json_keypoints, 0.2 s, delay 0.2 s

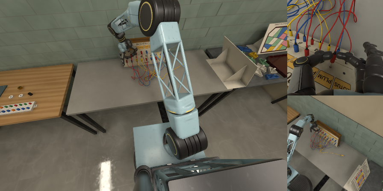R 820 190 165, 7 -30 -95, -22 93 -31, 8, tips 0 -19 158, 30 94 177, 0 12 161, -30 94 177. Base. Camera 8 193 782, 52 -8 -85, -14 -99 0
{"arm": {"points": [812.3, 225.8, 278.9, 823.2, 177.0, 168.9, 817.2, 202.7, 160.4], "thumb": [0.0, -18.5, 157.7], "index": [30.3, 94.1, 176.9], "middle": [0.0, 12.5, 160.6], "ring": [-30.3, 94.1, 176.8]}, "base": [0.0, 0.0, 0.000]}

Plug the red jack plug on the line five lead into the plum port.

{"arm": {"points": [822.2, 226.1, 280.0, 832.4, 180.9, 168.9, 828.1, 199.4, 162.7], "thumb": [0.0, -13.0, 155.0], "index": [30.3, 94.0, 177.2], "middle": [0.0, 2.1, 155.5], "ring": [-30.3, 94.0, 176.9]}}
